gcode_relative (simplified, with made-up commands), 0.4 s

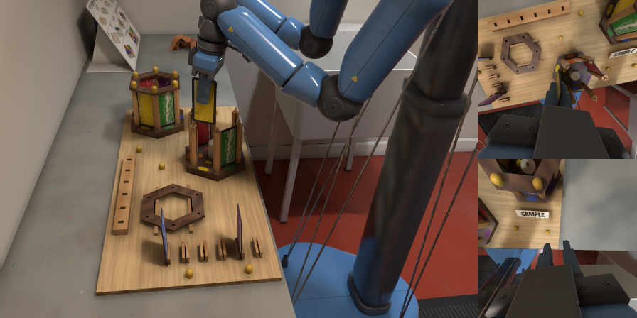R 425 -407 222, 14 -8 -99, 25 -96 11, 23. L 467 -37 256, 14 -7 -99, -38 -93 1, 6. Base. Camera 521 884 726, -13 -81 -58, -99 13 4

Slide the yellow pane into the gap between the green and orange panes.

T2 G91 G1 X-4.4 Y-14.4 Z-14.9 A1.1 B0.7 C-6.3 S0.0
